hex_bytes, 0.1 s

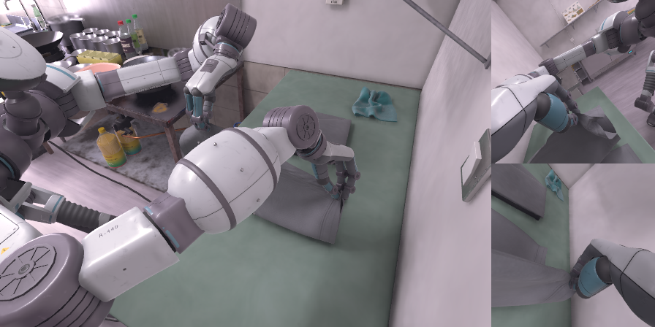R 201 519 441, 21 93 -31, 83 0 56, 0, tips 20 53 151, 25 70 154, 6 67 152. L -131 396 594, -10 98 -18, 47 21 86, 0, tips 21 -54 151, 32 -68 155, 6 -67 153. Base. Camera 697, -4 68 73, 100 5 0

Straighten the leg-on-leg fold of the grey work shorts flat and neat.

8057F37FB800800800FFF8008008008008008008008008008037F07F57FF7FE7F2FFF800800800800800800800800800800800800
